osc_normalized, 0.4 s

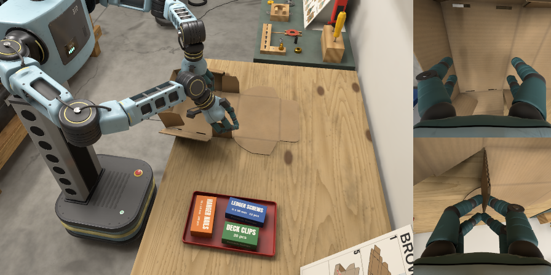R 650 -111 917, 52 19 -84, -12 98 15, 0, tips 19 -4 130, 19 9 131, -19 3 130, -19 -7 130. L 503 28 939, -1 1 -100, 100 4 -1, 99, tips 19 57 131, 19 -57 131, -19 -57 131, -19 57 131. Base. Camera 735 -869 1675, -15 67 -73, 98 19 -2

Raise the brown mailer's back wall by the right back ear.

[0.000, 0.000, 0.000, 0.000, 0.000, 0.000, 1.00, 0.000, 0.000, 0.000, 0.000, 0.000, 0.000, 0.000, 0.000, 0.000, 0.000, 0.000, 0.000, 0.004, -0.065, -0.303, 0.000, 0.000, 0.000, -0.76, 0.000, 0.000, 0.000, 0.000, 0.000, 0.000, 0.000, 0.000, 0.000, 0.000, 0.000, 0.000, 0.000, 0.000, 0.000]
